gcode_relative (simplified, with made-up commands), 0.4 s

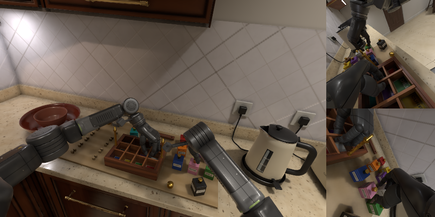R 571 -257 95, 12 -32 -94, 94 34 0, 14, tips 15 26 124, 15 67 126, 6 43 75, -10 40 66, -21 39 60. L 555 -60 57, -17 -5 -98, 1 100 -5, 3, tips 15 -37 124, 20 -54 125, 5 -54 124, -10 -40 66, -22 -39 60. Base. Camera 46 -227 588, 85 20 -49, 28 -96 8

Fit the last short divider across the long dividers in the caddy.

T1 G91 G1 X0.0 Y0.0 Z0.0 A0.0 B0.0 C0.0 S14.1
T2 G91 G1 X0.3 Y-0.1 Z-3.7 A0.0 B0.0 C0.0 S0.0
